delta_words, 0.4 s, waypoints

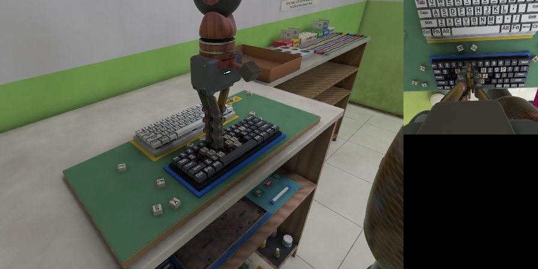R 22 296 447, -1 100 0, 74 1 67, 0. Camera 364, -2 54 84, 100 3 0

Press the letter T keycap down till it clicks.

R right 10 up 21 away 17 cw 7 tipright 1 open 22
